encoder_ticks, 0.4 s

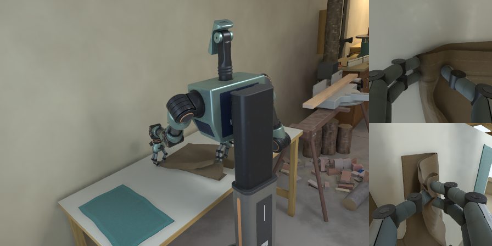R joints -21 9 120 55 -104 -91, 259 -109 84, -18 68 -71, -19 68 71, 0, tips 0 -6 142, 12 7 145, -12 7 144. L joints 40 -12 43 -10 -84 109, 603 119 18, 0 1 -100, 18 -98 -1, 30, tips 0 24 145, 12 -23 146, -12 -22 147. Torso joints 786. Base. Camera -861 800 876, 80 -49 -35, -55 -83 -10
1811,2155,3418,2668,867,1013,0,0,-6,142,12,7,145,-12,7,144,2507,1911,2536,1940,1094,3292,30,0,24,145,12,-23,146,-12,-22,147,786,0,0,2048

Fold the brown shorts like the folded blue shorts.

1812,2154,3418,2668,866,1014,0,0,18,127,12,-14,134,-12,-11,135,2517,1908,2510,1940,1107,3298,16,0,16,145,12,-17,146,-12,-14,147,786,0,0,2048
